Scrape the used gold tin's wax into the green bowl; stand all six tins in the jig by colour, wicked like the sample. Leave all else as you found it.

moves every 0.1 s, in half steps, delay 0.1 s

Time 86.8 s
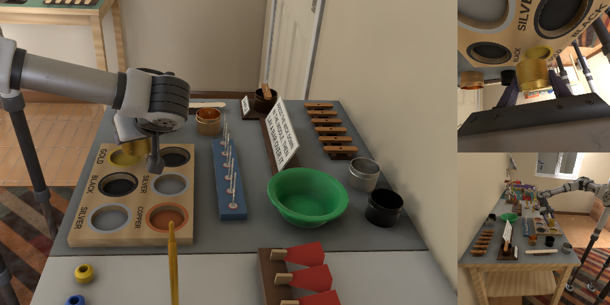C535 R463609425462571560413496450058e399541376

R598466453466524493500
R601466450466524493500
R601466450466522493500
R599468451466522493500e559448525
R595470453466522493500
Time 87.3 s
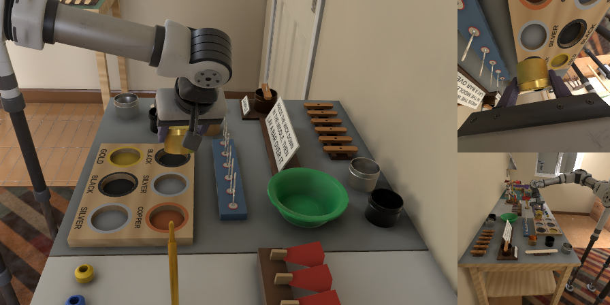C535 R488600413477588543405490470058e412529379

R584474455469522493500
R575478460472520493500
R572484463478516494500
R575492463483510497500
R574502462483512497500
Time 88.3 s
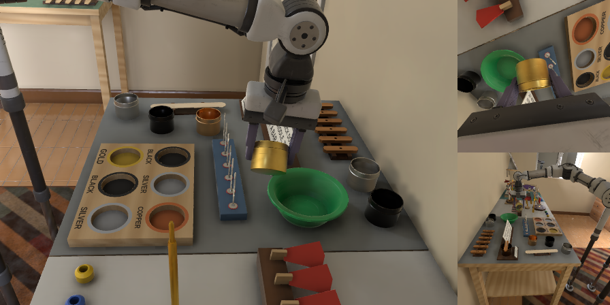C535 R528597392494600503400494507058e441522394

R575520460468518495500
R555516474465512497500
R530510486463506501500
R514508495460502504500
R504506499460500507500
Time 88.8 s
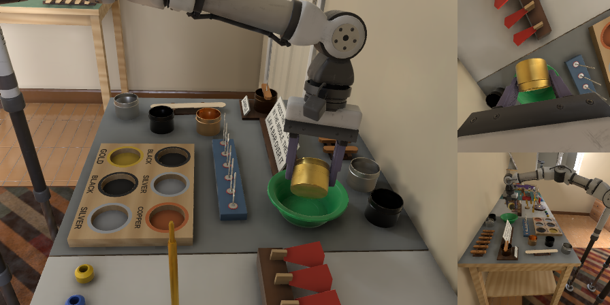C535 R543600384495597474402500519058e457526406

R501506501459500508500e524504529
R500504503459500508500e520516522
R500506506459500508500
R501502507460500507500e524516529
R503502509460500507500e524526529
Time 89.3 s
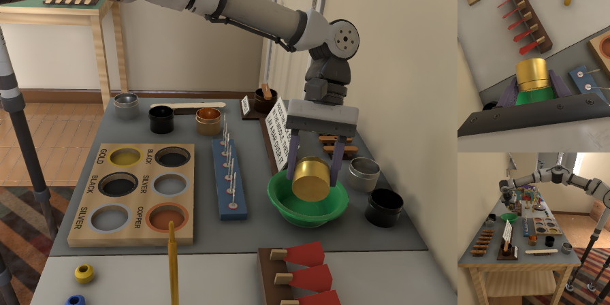C535 R543602385489581442402500519058e463527413

R501502507461500508500e527530532
R503500509460500510500
R501500510459500508500e527536538
R502498511459498508500e524542535
R500500508460498507500e524540535
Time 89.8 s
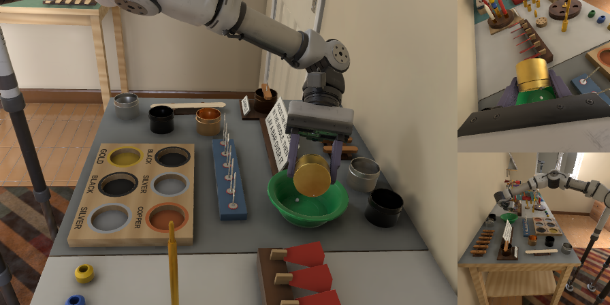C535 R543602387484555418402500520058e470534422

R501498507460500507500
R503496509460500507500
R504498510461500508500
R503498509466500507500e512552533
R501498507473500506500
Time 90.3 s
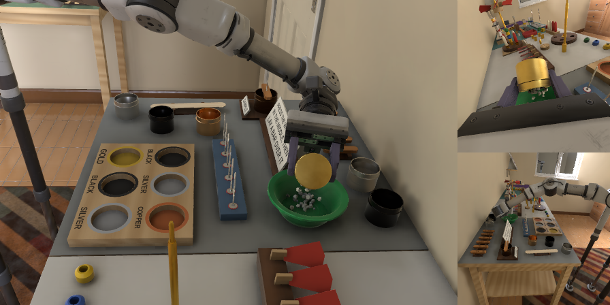C535 R544601390481523405402500519058e476545433

R498500504484500504500
hold
hold
hold
hold
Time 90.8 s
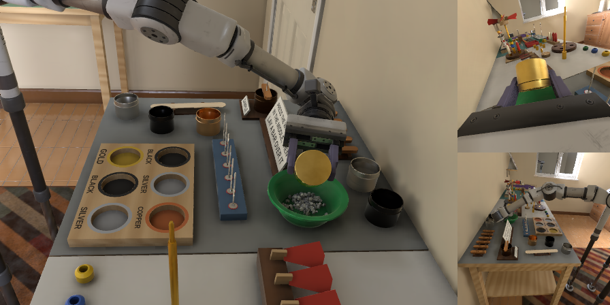C535 R544601390481514403402500519058e477551436

hold
hold
hold
hold
R501486501490500501500
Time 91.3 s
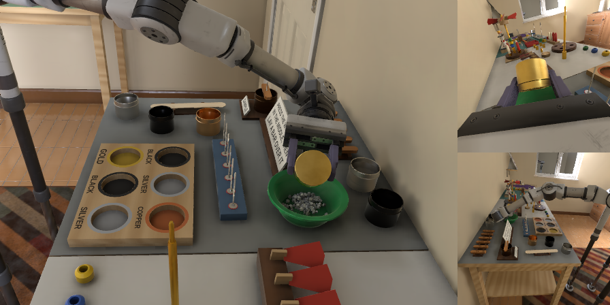C535 R544601390481514403402500519058e477551436

R501472504480500502500e501514507
R501464507474500505500e501516510
R500464506474500505500
R503466506477500505500
R503472506481500504500
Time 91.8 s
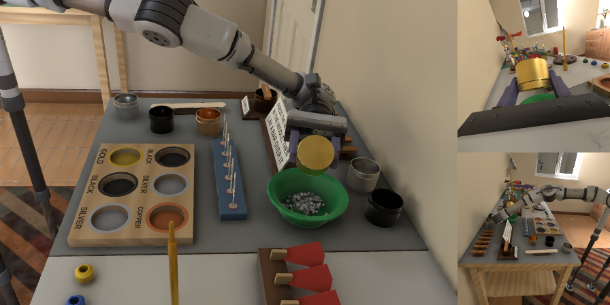C535 R544594391481496402402500519058e477553438

R501484504489500502500
hold
hold
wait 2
R504500531
R509500554
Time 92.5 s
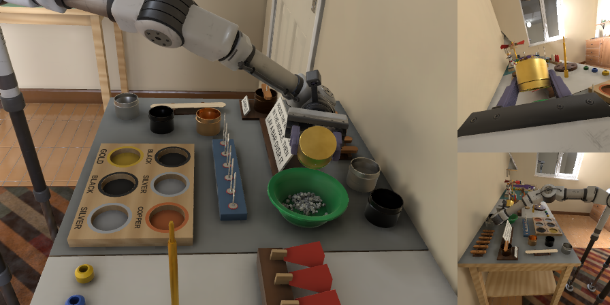C535 R544591392481490402402500519058e478554440

R505500523
R495500472
R496500481
R505500528
R505500520
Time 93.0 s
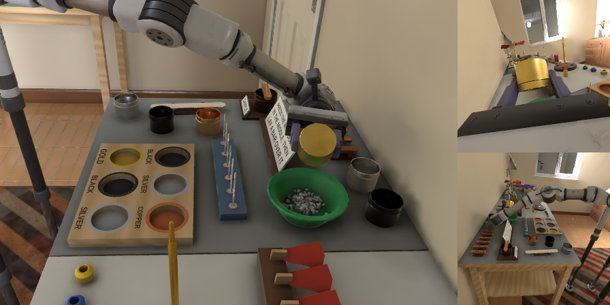C535 R545591394480490402402500520058e478554442

R495500474
R492500459
R495500480
R500500500
hold
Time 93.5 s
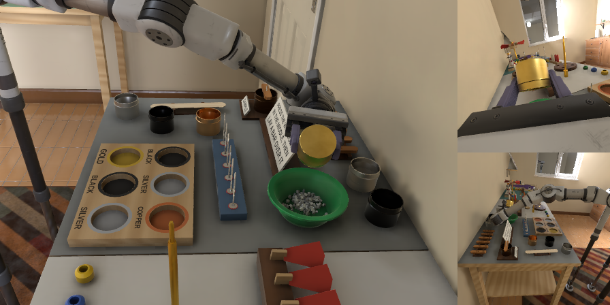C535 R545591393481490402402500519058e478554441

hold
hold
R500508494514500498500
R498516489527500494500
R496520484537500493500
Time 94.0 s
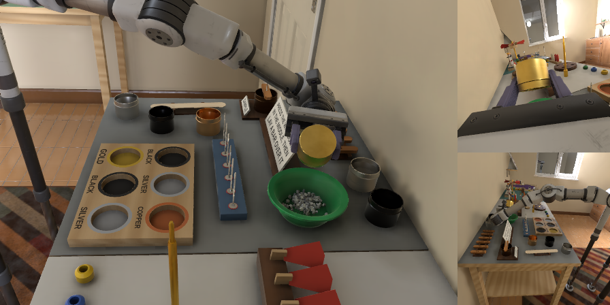C535 R545592393481493402402500519058e478553440

R496522487540500493500
R499522487540500493500
R498522489539500492500
R498520489539500492500
R498518489540500493500
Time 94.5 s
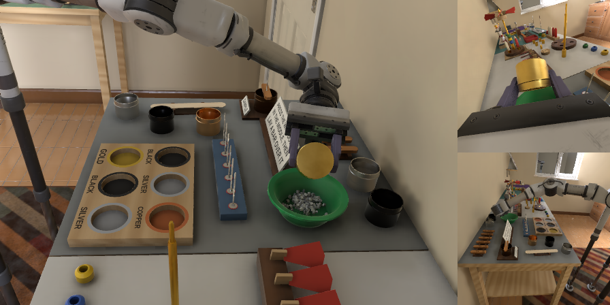C535 R544597390481523404402500519058e475544430

R498516489540500493500
R497514491540500493500
R497512491540500493500
R499508490540502493500
R496506490540502493500e470492456
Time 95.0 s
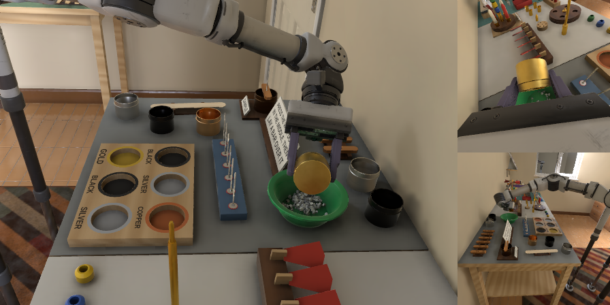C535 R543601387485558420402500519058e469538419

R495502494539500492500e466496452
R487500498538498494500e464492452
R479494506538496497500
R457488518540492501500
R438482530538488506500
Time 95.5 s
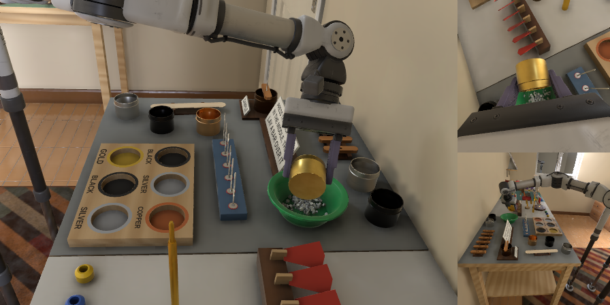C535 R541601387489582444402499518058e460536407

R428478534537486507500
R426478538537486507500
R424480538538486508500
R424480538536484510500
R425484537536484510500
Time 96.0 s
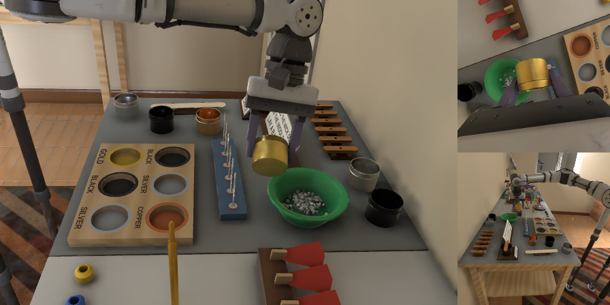C535 R524596395490595471401491504058e442531392

R425490540536484510500
R425498540538486508500
R425506540538486508500
R424514538538484508500
R422520540536484510500
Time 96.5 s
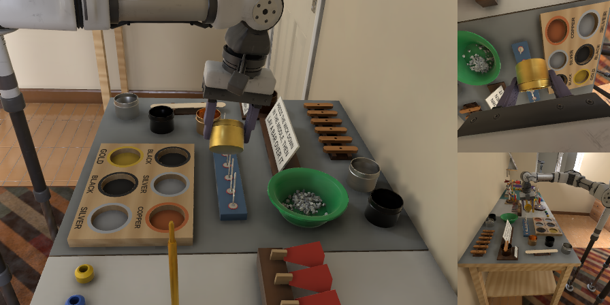C535 R505594405486599501402486486058e426534383

R421526538536484510500
R422532540536484510500
R424534538538486508500
R424534538538486508500
R422534537538484508500
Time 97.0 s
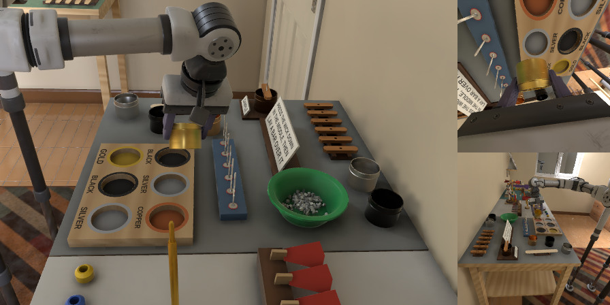C535 R485601415477593529406486468058e411546377

R422534537535484508500
R422534537535484508500
R422532537537484507500e450546502
R425530534537486507500e453532503
R431526531532486508500e462524503
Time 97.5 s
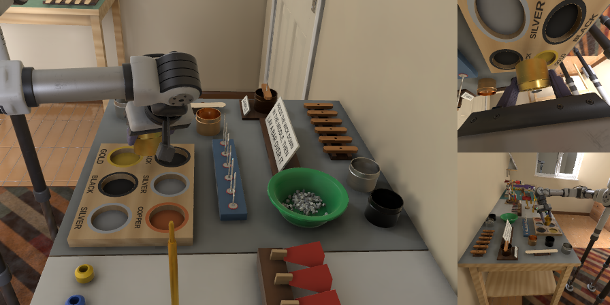C535 R466610424465578552413493452058e398560377

R445522526525488507500
R463514518518492505500
R480508508
hold
R500500500500500500500
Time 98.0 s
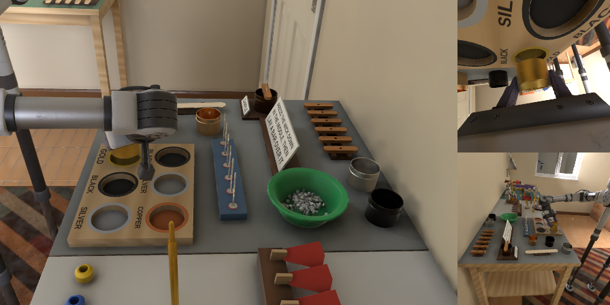C535 R453614430457564563417500444058e390566378

hold
hold
hold
R500516500501500501500
R500530500
R499536501504500502500
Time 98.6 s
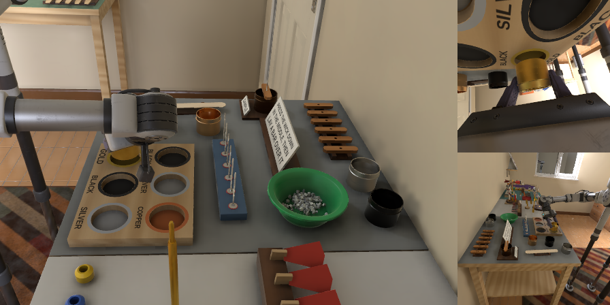C535 R453616430457564564417500444058e390566378

R499528501503500500516
R497518500
hold
hold
hold
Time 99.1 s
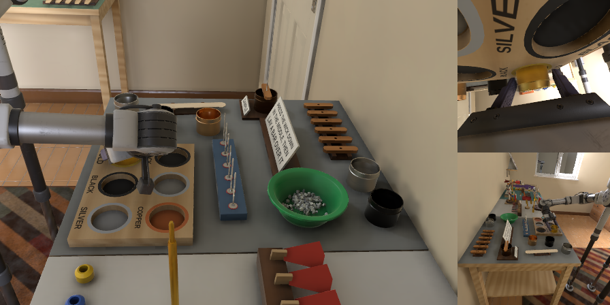C535 R453621430457563565417500444074e391570379

hold
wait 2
R501488499
R501474499
R500458500
R503452503499500501506e505460490
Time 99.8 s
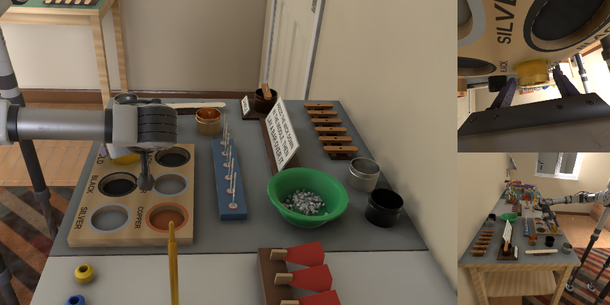C535 R453618430457563565417500444074e391568378

R514458515493502498500e516458491
R526472531486506497500e523462492
R537488542476510495500
R542498545468514495500
R545504551463516493500
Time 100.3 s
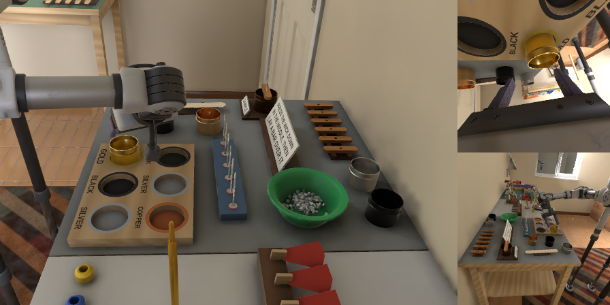C535 R459611436461571558414495449080e395559377

R545506554462516492500
R542506554462516492500
R535506552462516492500
R528504551463516493500
R521504549463516493500
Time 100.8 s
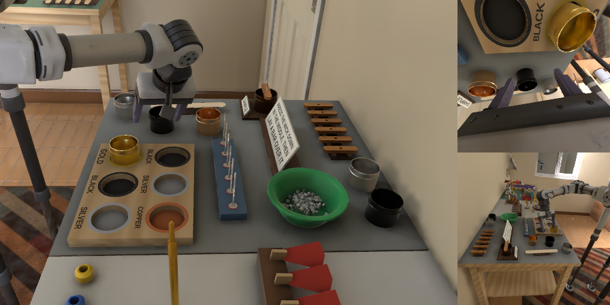C535 R469612449473590536408487464080e410549377

R515502546462516492500
R507502546462516492500
R498502542464516490500
R490502542465516492500
R482500539463516493500
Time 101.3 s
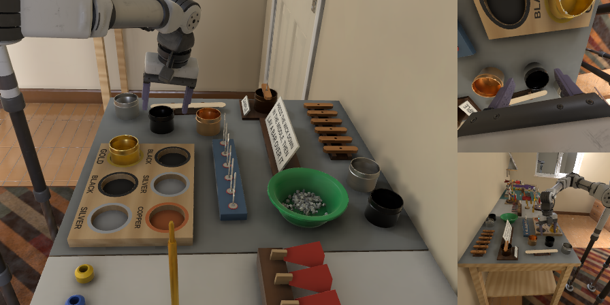C535 R471613461483598508403485482080e429536384

R473500536461516493500
R472498532462516492500
R468498530463516493500
R458498531466514493500
R448500535469512493500
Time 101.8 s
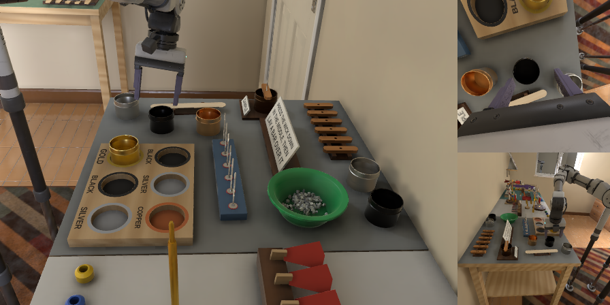C535 R464612470488597478401488501080e449525399

R442500532470512495500
R442500526472512496500
R443500523469514493500e564508593
R444500522466514493500
R450500519470512495500
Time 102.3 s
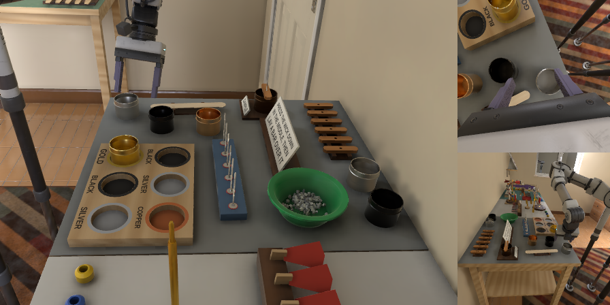C535 R450612477490588454401496514080e467523420

R461500514479510498500
R477500508490506498500
hold
R500500500500500500500
hold
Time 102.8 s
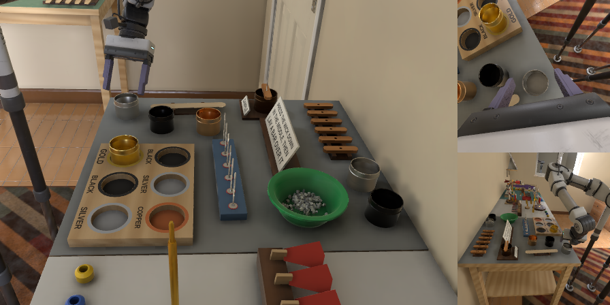C535 R443613479489582444402500520080e474525435

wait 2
R503516503
R504532504
R503544503
R501544501
R500536500
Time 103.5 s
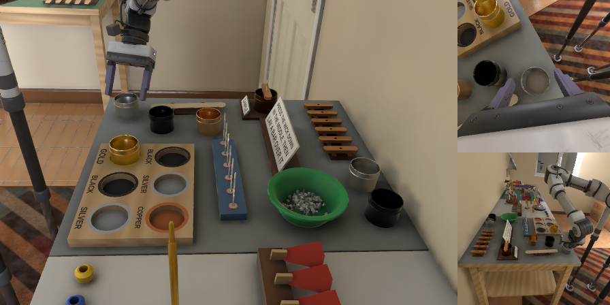C535 R444618480489582444402500520080e476529437

R500524500
R500512500
hold
hold
R500500500500500500475
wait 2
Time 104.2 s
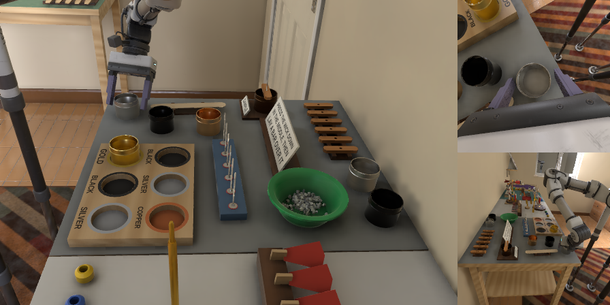C535 R444623480489582444402500520080e477533438

hold
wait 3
R500500500500500500496
hold
hold
R506476492
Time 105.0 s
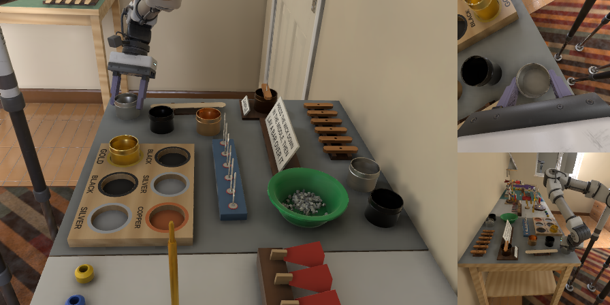C535 R444623480489582444402500520058e477533438

R514452479
R529434454
R539434434
R550444416e430438401
R552462406
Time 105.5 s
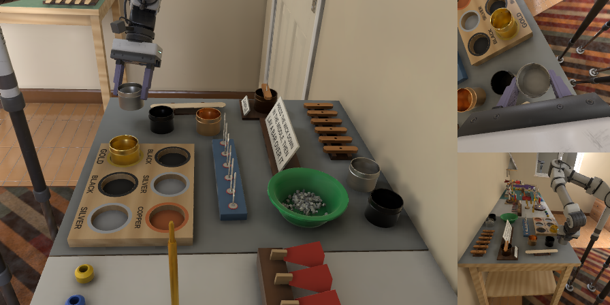C535 R450611470489582444402500520058e470521427

R549480400
R545492396e420498408
R537498392e414510408
R531502389e411500419
R524500388e408484433
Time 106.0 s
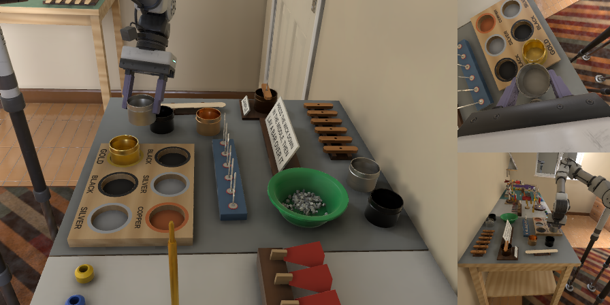C535 R461607444488582444402500520058e449515402

R518500387e403506431
R514500386e403510440
R511504386e408500454
R497510388e407510458
R484520392e398524455
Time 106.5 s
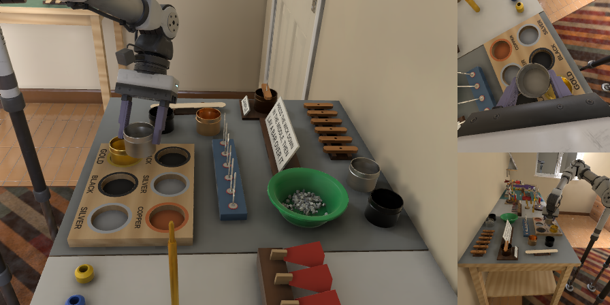C535 R465607415488582444402500520058e425515387

R474526393e402520465
R473526394
R475522403e423506484
R479520416e426530482
R487516439501500499500e440532485
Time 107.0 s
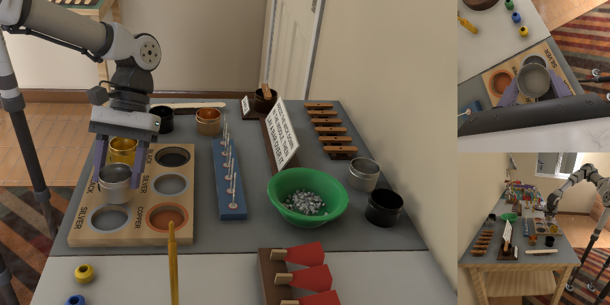C535 R459613388488582444402500520058e402519380

R492510459
R495504480
hold
R500500500
hold
hold
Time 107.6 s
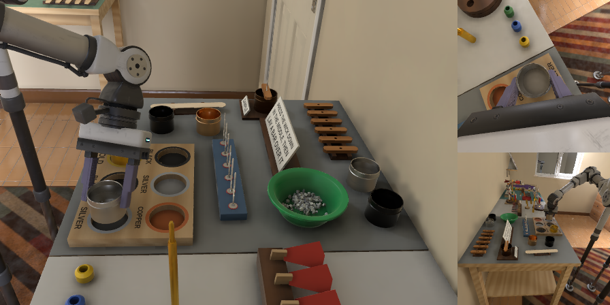C535 R457615381489582444402500520058e394523378

R500506500
R500514497
R500522497
R500526500
R499524501
R500520500500500500516
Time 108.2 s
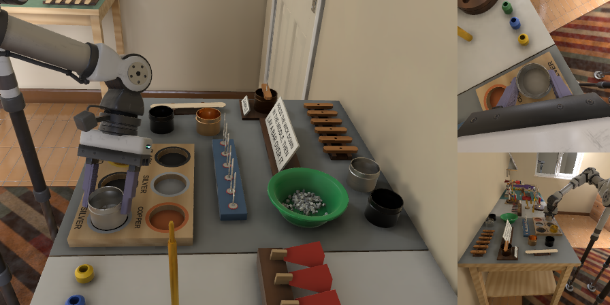C535 R457619380489582444402500520058e395525377

R500512500
hold
hold
hold
hold
R500488500
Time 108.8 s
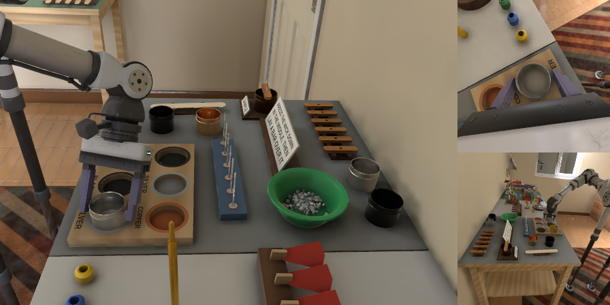C535 R457621380489582444402500520074e396527377

R500474500
R500458500
R500452506500500500506
R504458540504506499500
R508472580509514497500e528502501
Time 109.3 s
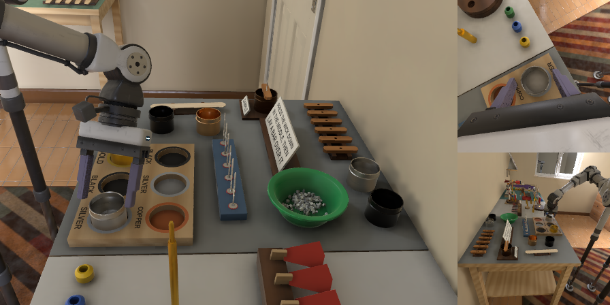C535 R457613381489582444402500520074e394522378

R513488608512518495500e551524499
R514498618512522495500
R514504621513522493500
R514506621513522493500
R514506621514522495500
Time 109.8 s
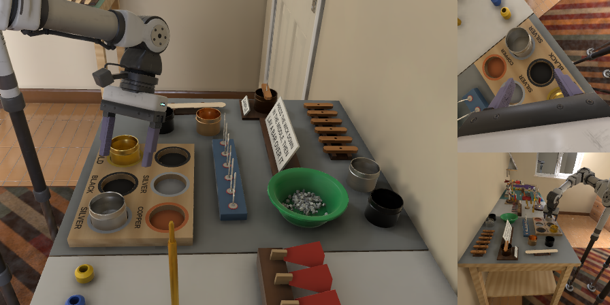C535 R460611409485588455407502536080e406526379

R514504621514522495500e580542516
R514504621513520493500e581544520
R514504621513520493500
R517506621513522493500
R515506619514522495500
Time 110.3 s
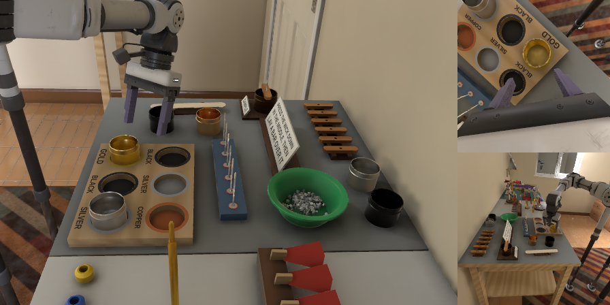C535 R464612437483593467414502551080e427535383

R514504610512520495500
R511502594512516495500
R507502570507512496500
R505502547506508497500
R503502524
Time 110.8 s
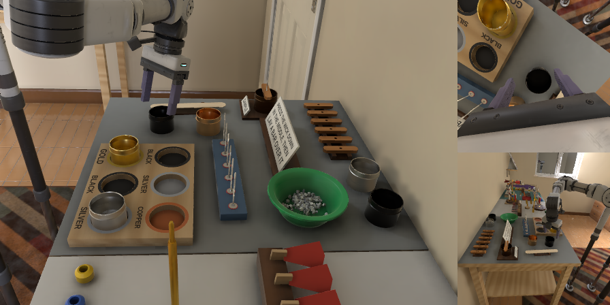C535 R467613463483596479424501565080e444542392

hold
R500500500
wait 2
R501516501
R501532501
R501544501
